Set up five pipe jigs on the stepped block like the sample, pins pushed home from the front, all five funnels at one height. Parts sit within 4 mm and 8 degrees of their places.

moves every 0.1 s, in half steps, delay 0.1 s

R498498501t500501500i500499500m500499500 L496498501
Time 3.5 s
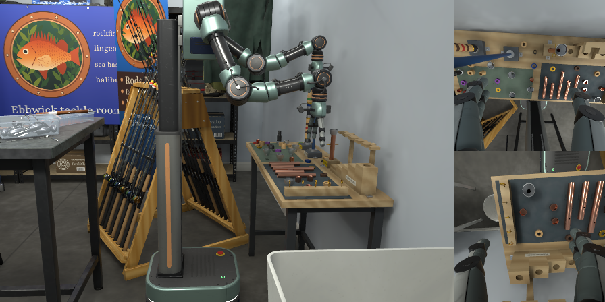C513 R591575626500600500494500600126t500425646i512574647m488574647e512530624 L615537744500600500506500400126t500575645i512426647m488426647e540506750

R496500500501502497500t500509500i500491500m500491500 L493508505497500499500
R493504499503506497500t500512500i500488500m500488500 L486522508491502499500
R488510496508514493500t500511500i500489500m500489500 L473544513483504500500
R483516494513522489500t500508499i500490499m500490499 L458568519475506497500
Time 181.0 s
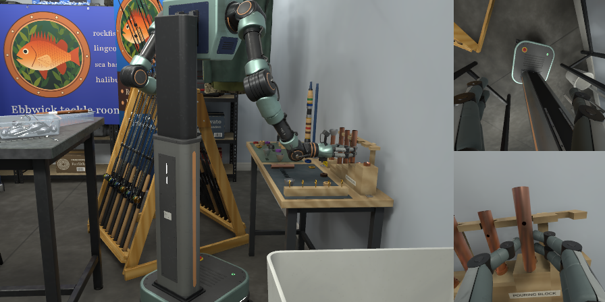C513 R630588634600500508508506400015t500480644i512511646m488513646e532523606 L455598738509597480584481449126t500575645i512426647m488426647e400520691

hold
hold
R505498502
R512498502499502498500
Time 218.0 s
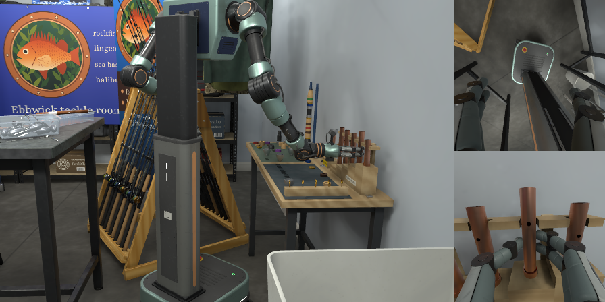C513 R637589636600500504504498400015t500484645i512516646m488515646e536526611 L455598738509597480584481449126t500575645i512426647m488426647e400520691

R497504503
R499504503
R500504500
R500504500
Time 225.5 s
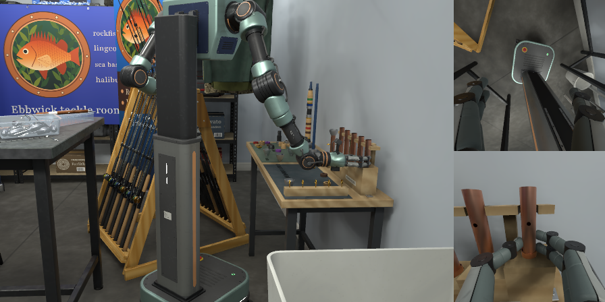C513 R638594618600501506506497400016t500483645i512516646m488516646e540525610 L455598738509597480584481449126t500575645i512426647m488426647e400520691

R498510501
hold
hold
R498506501t500515494i500488496m500488496
R498504501t500499500i500499500m500499500
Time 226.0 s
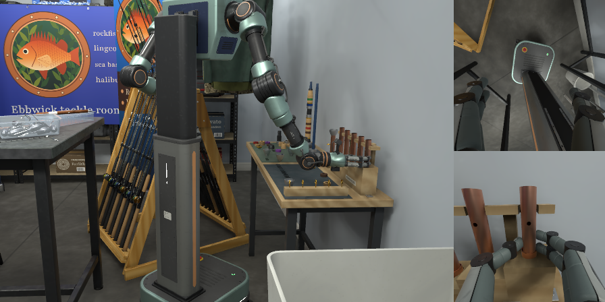C513 R638594618600501506506497400016t500483645i512516646m488516646e540525611 L455598738509597480584481449126t500575645i512426647m488426647e400520691

R498502501t500498500i500501500m500501500
Rt500497500i500502500m500502500
R500500500t500497500i500504500m500503500
R498498501t500496500i500506500m500505500
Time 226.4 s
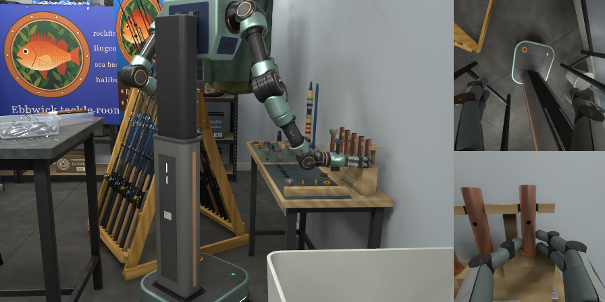C513 R638594617600502506506497400022t500480645i512518647m488519647e540524610 L455598738509597480584481449126t500575645i512426647m488426647e400520691

R492494501t500495500i500505500m500505499
R483494500t500497500
R465490499m500501500
R444486499501500497500
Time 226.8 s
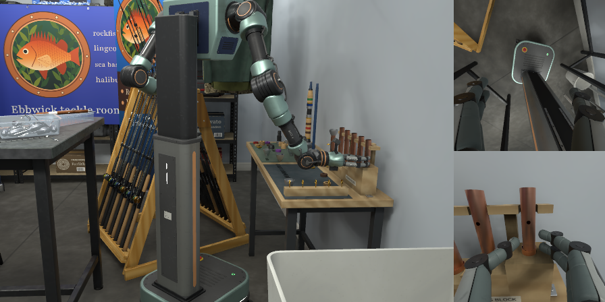C513 R636594617600502506506497400031t500475645i512523647m488523646e538524608 L455598738509597480584481449126t500575645i512426647m488426647e400520691

R426478497503504492500
R415472497507508486500
R409468498511512478500
R405466499512516471500
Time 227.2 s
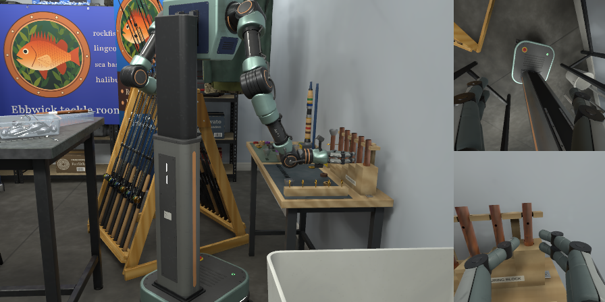C513 R616588616600493500500502400031t500475645i512523647m488523647e525521603 L455598737509597480584481449126t500575645i512426647m488426647e400520691

R406464501513518469500
R406462501513518469500
R406460501514518471500
R405460499514518471500
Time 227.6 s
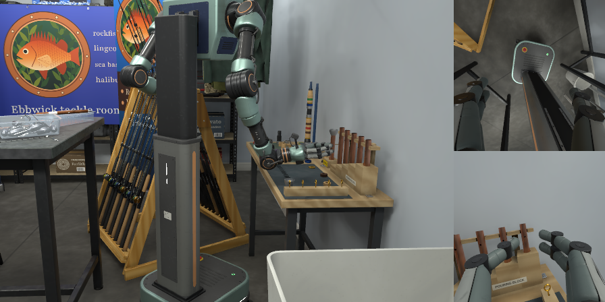C513 R595579616595472484488514402031t500475645i512523647m488523647e512523607 L455598738509597480584481449126t500575645i512426647m488426647e400520691

R407462498514518471500
R415464502512518471500
R439474503509514479500
R464484501506508487500
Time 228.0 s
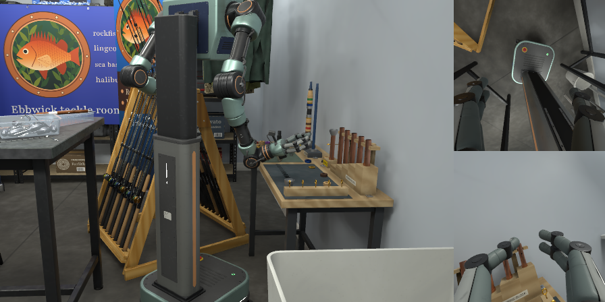C513 R578572615586458470480525405031t500475645i512523647m488523647e505524611 L455598738509597480584481449126t500575645i512426647m488426647e400520691

R483492500
hold
hold
hold
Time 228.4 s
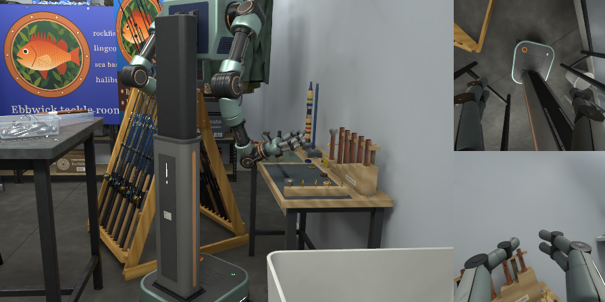C513 R574570615583455468479528406031t500475645i512523647m488523647e502524613 L455598738509597480584481449126t500575645i512426647m488426647e400520691

R501498502
B500500499
B500498494
B499496487
B499495480
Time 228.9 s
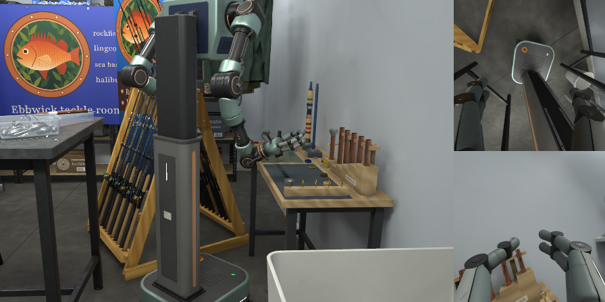C513 R574570614583455467477528407031t500475645i512523647m488523647e502524613 L456598738509597479583481448126t500575645i512426647m488426647e400520692

B498493474
B498491468
B497490462
B497488457
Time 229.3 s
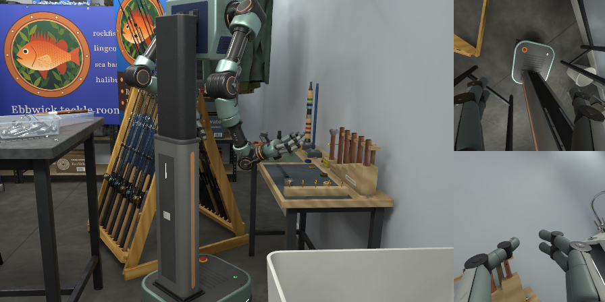C513 R570570602580455460469528409031t500475645i512523647m488523647e499524608 L463598736507597479579481441126t500575645i512426647m488426647e403520694

B496486450
B496485446
B495484441
B495483436
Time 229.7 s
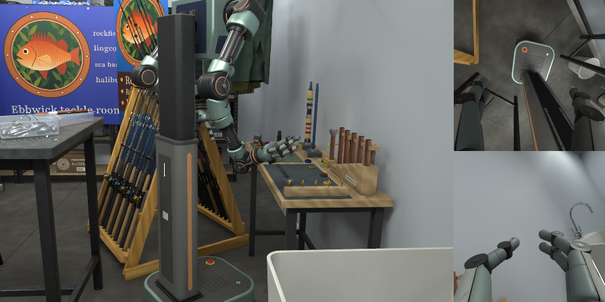C513 R560570582572455448455528415031t500475645i512523647m488523647e491524599 L476598730504597478568481429126t500575645i512426647m488426647e410520699

B495482433
B495481429
B494480426
B493479421
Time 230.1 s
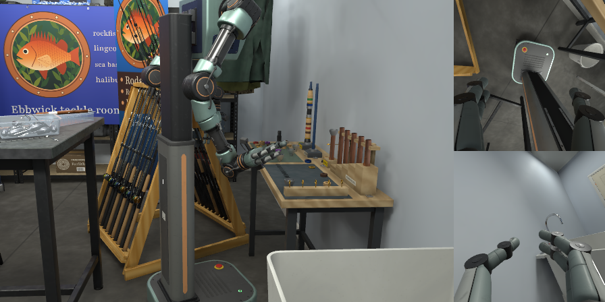C513 R539570554558455432436527428031t500475645i512523647m488523647e474524586 L493598719498597478550481415126t500575645i512426647m488426647e422520704

B493479420
B493478419
B493478418
B494478418
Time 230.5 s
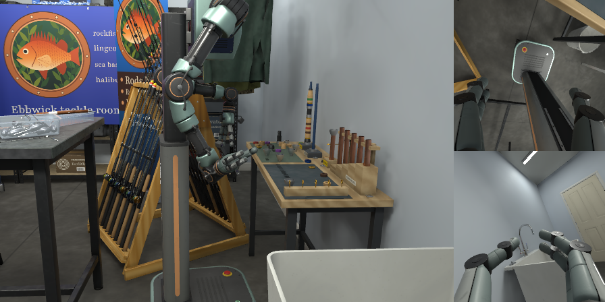C513 R514570534541455421422527444031t500475645i512523647m488523647e461524580 L505598705493597479530481406126t500575645i512426647m488426647e432520706

B494478418
B493478417
B493478418
B493479420
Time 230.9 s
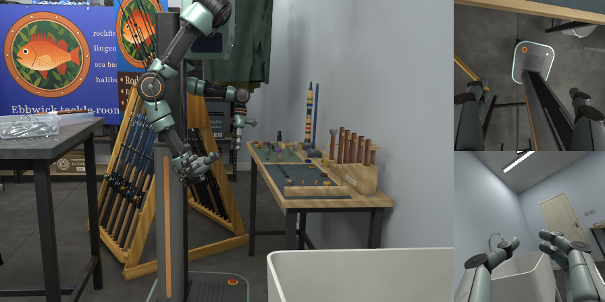C513 R481570518520455413410527465031t500475645i512523647m488523647e441524577 L516598686488597481505481402126t500575645i512426647m488426647e445520705

B494479421
B494479424
B494480428
B494482431
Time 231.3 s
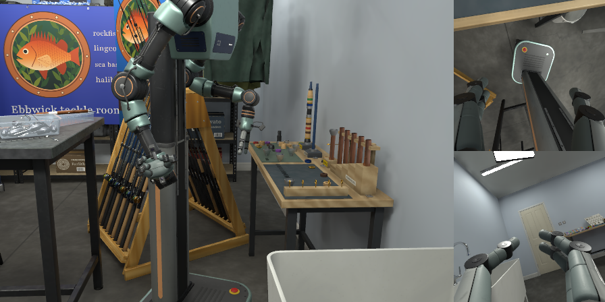C513 R447570511499455411405528488031t500475645i512523647m488523647e422524578 L521598666484597484482481403126t500575645i512426647m488426647e457520702

B495483436
B496484440
B496484442
B496486449
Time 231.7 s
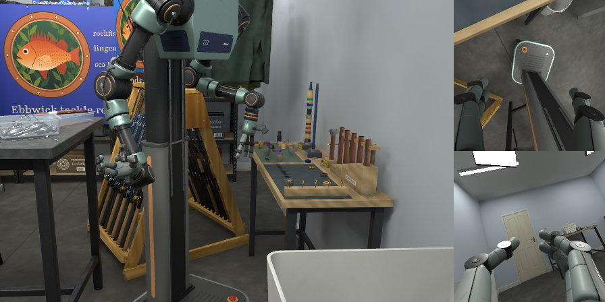C513 R419570512481455413404528506031t500475645i512523647m488523647e407524582 L521598649481597488463481409126t500575645i512426647m488426647e466520697

B496487454
B497489460
B498491466
B498493472
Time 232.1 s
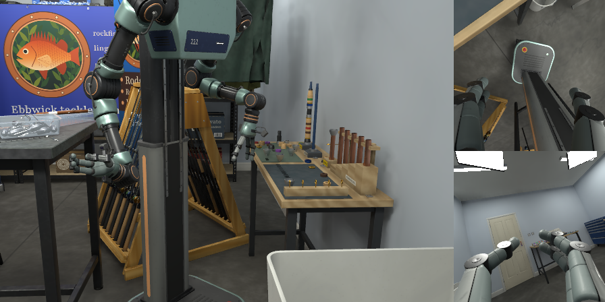C513 R398570516468455417406528521031t500475645i512523647m488523647e395524588 L519598636480598491450482415126t500575645i512426647m488426647e472520691

R503498501 B498495479
B499496485
B500497492
hold
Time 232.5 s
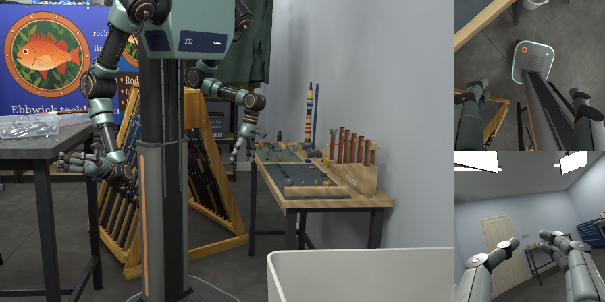C513 R391570518464455418407528525031t500475645i512523647m488523647e392524590 L518598633479597492446481418126t500575645i512426647m488426647e474520690

hold
hold
hold
hold
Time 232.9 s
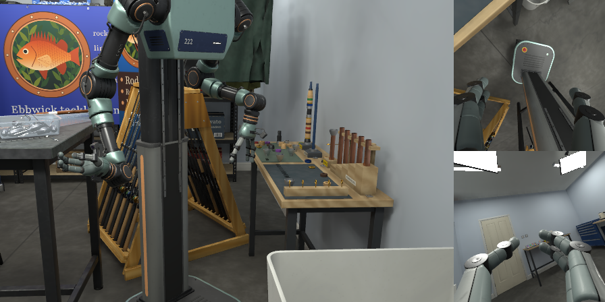C513 R391570518464455418407528525031t500475645i512523647m488523647e392524590 L518598632479597492446481418126t500575645i512426647m488426647e474520689

hold
L504500499500506500500t500497500i500503500m500503500
L507500495497512499500t500489500i500511500m500511500
L512502493495522498500t500488500i500512500m500512500
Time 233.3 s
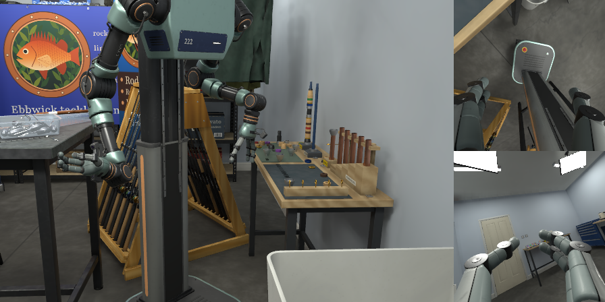C513 R391570518464455418407528525031t500475645i512523647m488523647e392524590 L519598632479597492443481420126t500573646i512428647m488428647e474521689

L516504491494530496500t500489500i500511500m500511500
L520504490494534496500t500492500i500511500m500511500
L522502489494536496500t500494500i500511500m500511500
L520502490494536496500t500495500i500511500m500511500
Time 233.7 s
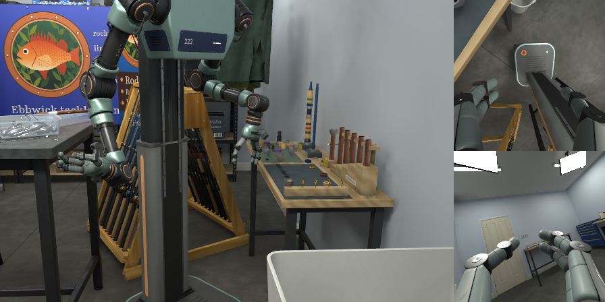C513 R391570518464455418407528525031t500475645i512523647m488523647e392524590 L522599630480598492426480436101t500560646i512442647m488442647e477523688

L520504490494538496500t500494500i500511500m500511500
L520504490494536496500t500493500i500511500m500511500
L521502487494536496500t500492500i500511500m500511500
L521502487494538496500t500492500i500511500m500511500
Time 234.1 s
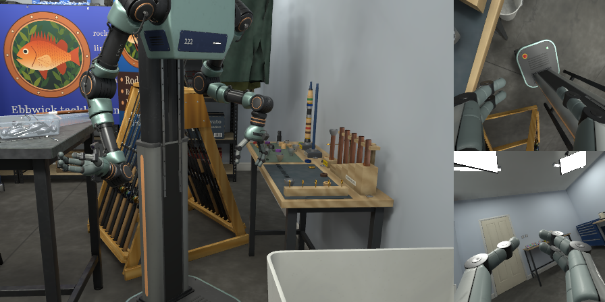C513 R391570518464455418407528525031t500475645i512523647m488523647e392524590 L526600628481598493410480460081t500553646i512455647m488455647e481526686

L520502490492536497500t500491500i500512500m500512500
L520502490492536497500t500491500i500512500m500512500
L520502490493536494500t500491500i500512500m500512500
L520502490493536494500t500491500i500513500m500513500
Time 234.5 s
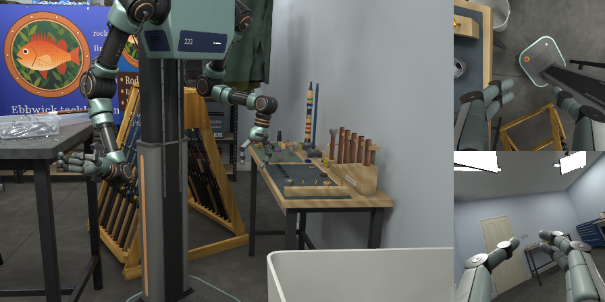C513 R391570518464455418407528525031t500475645i512523647m488523647e392524590 L531600625483598493402482491055t500542646i512470647m488470647e485529683

L519502488494538496500t500489500i500513500m500513500
L521502487494538496500t500488500i500506500m500506500
L521502487494536496500t500487499i500506499m500506499
L522502489494536496500t500487499
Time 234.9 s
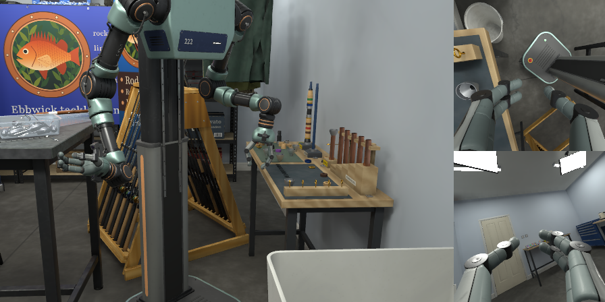C513 R391570518464455418407528525031t500475645i512523647m488523647e392524590 L535601623484598493403485517033t500530646i512480647m488480647e487530681

L520504490494538496500t500496499i500504499m500504499
L520502490494538496500t500489496i500511497m500511497
L520502490494536496500t500495500i500501500m500501500
L519502488494536496500t500490497i500505498m500505498
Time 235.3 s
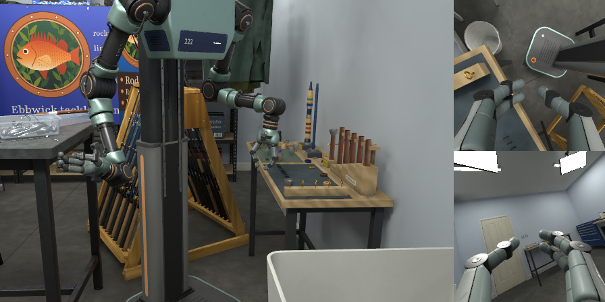C513 R391570518464455418407528525031t500475645i512523647m488523647e392524590 L539602621485599493411489544015t500519644i512487645m488487645e491532679

L519502488494536496500t500502502i500495502m500495502
L520502490494536496500t500499500i500501500m500501500
L522502489494538496500t500503502i500496501m500496501
L519502488494536496500i500498501m500498501
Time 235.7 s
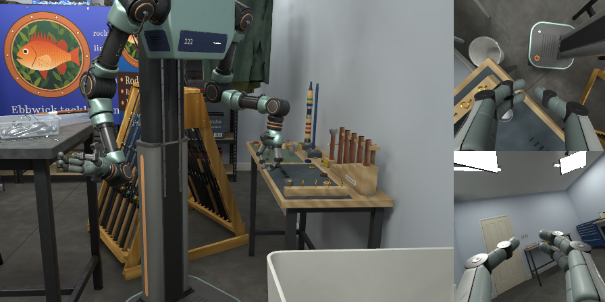C513 R391570518464455418407528525031t500475645i512523647m488523647e392524590 L544602618486599493427494568014t500517644i512486646m488486646e495534677

L519502488494536496500
L520502490494538496500
L521500487493538494500
L519500488494536496500
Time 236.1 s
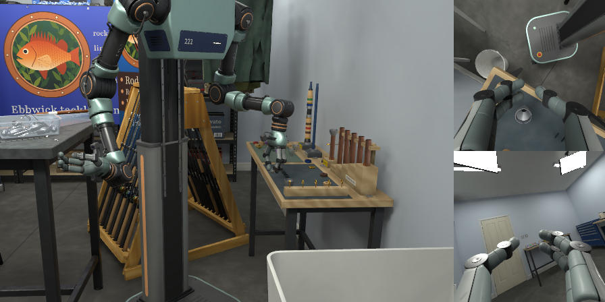C513 R391570518464455418407528525031t500475645i512523647m488523647e392524590 L548603616487599492449500586017t500518645i512484647m488484647e498535675

L520502490494536496500
L520502490494536496500
L519502488494538496500
L519502488494536496500
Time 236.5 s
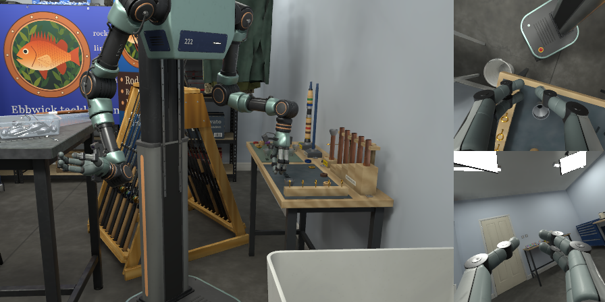C513 R391570518464455418407528525031t500475645i512523647m488523647e392524590 L552603613488599491475505597017t500518645i512484647m488484647e502536673

L520500490493536494500
L520500490495538493500
L519502488496538495500
L519502488494536496500
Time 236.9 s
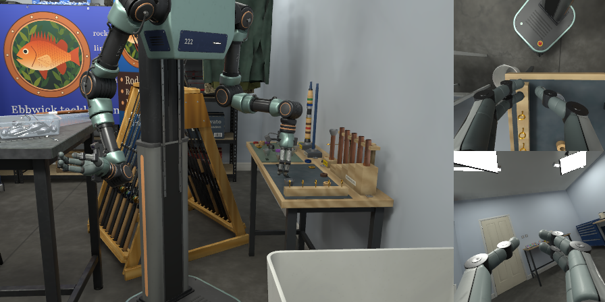C513 R391570518464455418407528525031t500475645i512523647m488523647e392524590 L557604610489599491507510599017t500518645i512484647m488484647e506538670

L521500487494536496500
L520500490494536496500
L520500490494538496500
L518502491496536495500
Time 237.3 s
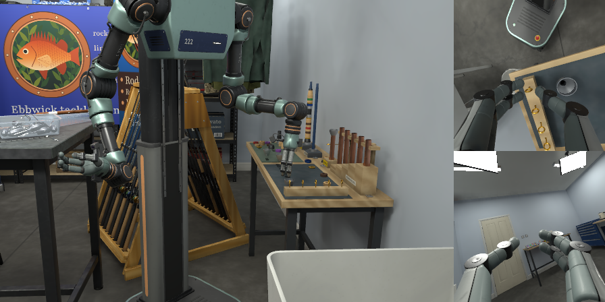C513 R391570518464455418407527525031t500475645i512523647m488523647e392524590 L561604608489599489532514594017t500518645i512484647m488484647e510538669

L515500490496532495500
L512500493497524497500
L507500497497514499500
L504498499497508499500
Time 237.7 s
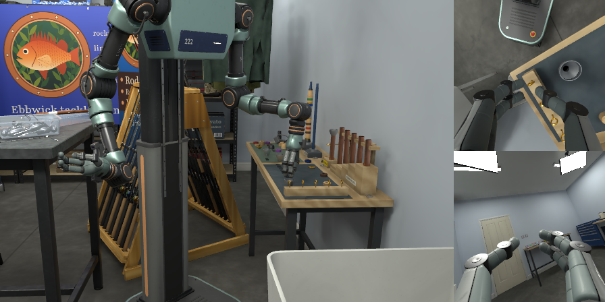C513 R391570518464455418407527525031t500475645i512523647m488523647e392524590 L564605606489599489551515584017t500518645i512484647m488484647e513538667

hold
hold
hold
hold
L501508497
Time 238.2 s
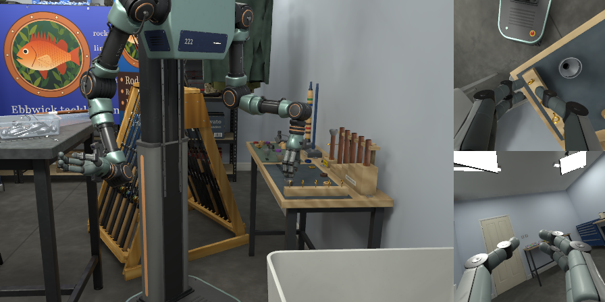C513 R391570518464455418407527525031t500475645i512523647m488523647e392524590 L564604606489599488553516583017t500518645i512484647m488484647e513538667

L501518497
L501526497
L501532497502502499500
L502526499
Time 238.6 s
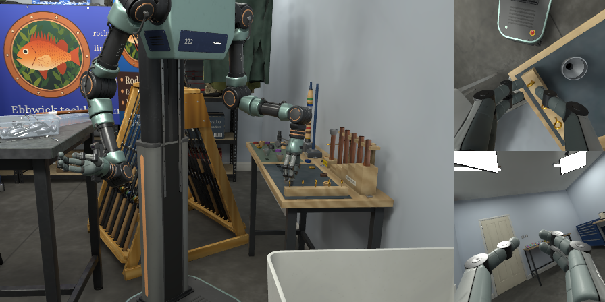C513 R391570518464455418407527525031t500475645i512523647m488523647e392524590 L565609605489599488553516583017t500518645i512484647m488484647e513539666

L500512500
L500504500
hold
hold
Lt500496500i500505500m500505500
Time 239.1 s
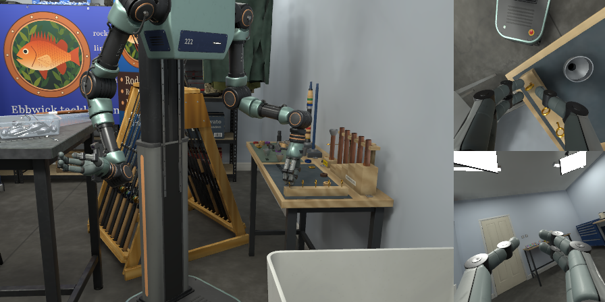C513 R391570518464455418407527525031t500475645i512523647m488523647e392524590 L565612605489599489554515583017t500518645i512484647m488484647e513539664

Li500506500m500506500
Lt500495500
Lt500495500i500506499m500506499
Li500506500m500506500
Lt500495500
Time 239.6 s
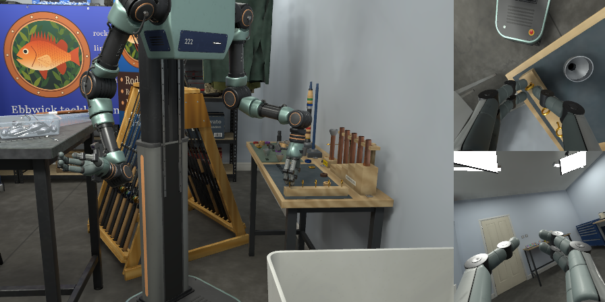C513 R391570518464455418407527525031t500475645i512523647m488523647e392524590 L565612605490599489554515583005t500512645i512490647m488490647e513539664

Lt500495500i500505500m500505500
hold
Lt500499499i500502499m500502499
L500494500t500495498i500505498m500505498
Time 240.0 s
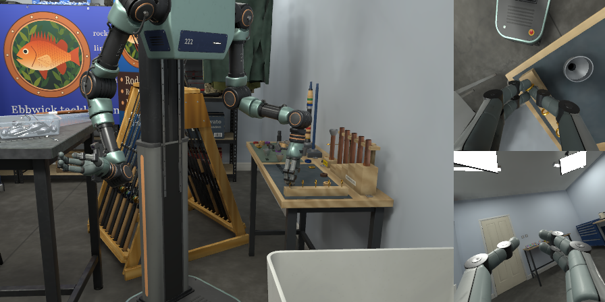C513 R391570518464455418407527525031t500475645i512523647m488523647e392524590 L565612605490599489554515583000t500507645i512495647m488495647e513539664

L500484500t500491496i500508497m500508497
L501468502t500490496i500508497m500508497
L502454506499500498500
L509454518503500490500i500506497m500507497
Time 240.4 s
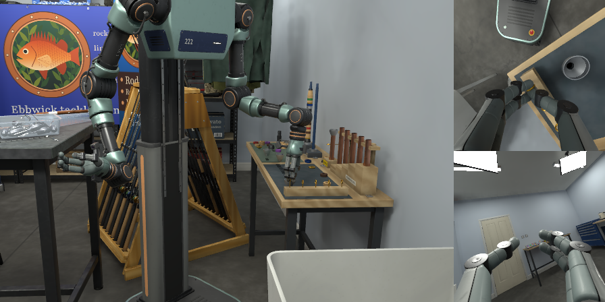C513 R391570518464455418407527525031t500475645i512523647m488523647e392524590 L565608605490599489554515583000t500505644i512499646m488498646e513539665

L517466532506498483500
L525478546507498474500
L532488558508500467500
L535492561509500464500
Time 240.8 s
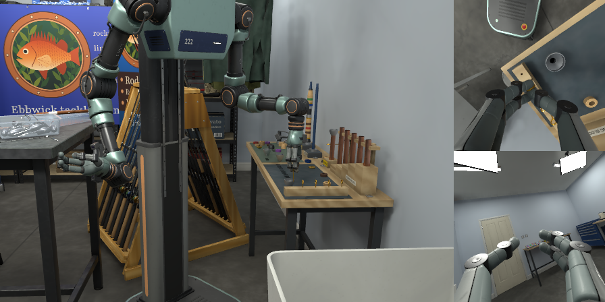C513 R391570518464455418407527525031t500475645i512523647m488523647e392524590 L570600613506600493555503584000t500505644i512499645m488498646e509537674

L537492561509500462500
L537494561509500462500
L534494559509500462500
L533494560509500462500
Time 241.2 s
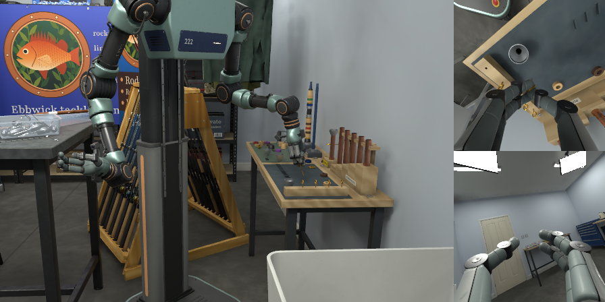C513 R391570518464455418407528525031t500475645i512523647m488523647e392524590 L578599625530595498553485583000t500505644i512499645m488498646e506534683

L533496562510500461500
L533496562510500461500
L531494563509502462500
L531490563509504462500
